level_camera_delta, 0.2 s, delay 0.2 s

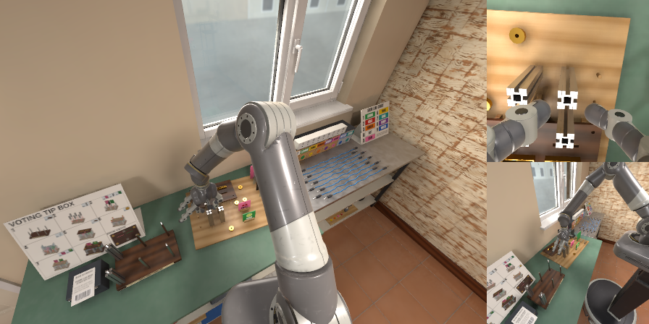R -169 795 499, 0 100 0, -94 0 -34, 34, tips 0 -30 176, 30 125 156, 0 28 178, -30 124 157. Base. Camera 963, 0 70 71, 100 0 0

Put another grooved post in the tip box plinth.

R500529500500501500501t500501500i500500500m500500500r500500500 B500500500
